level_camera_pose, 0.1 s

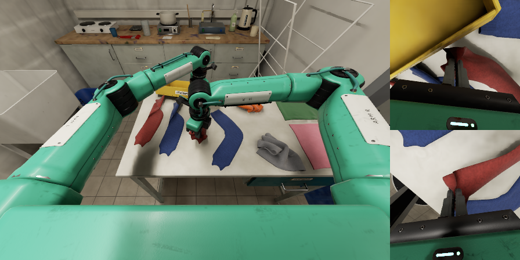R 14 455 333, 0 100 1, 47 -1 89, 4. L 21 455 590, 0 100 -1, 44 -1 -90, 4. Base. Head 0 52. Camera 1425, 0 79 62, 100 0 0
R503614333500600501547499589004 L505614398500600499544499410004 B500500500 E500500

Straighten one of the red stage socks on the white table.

R504617333500600501546499589001 L506617398500600499544499410001
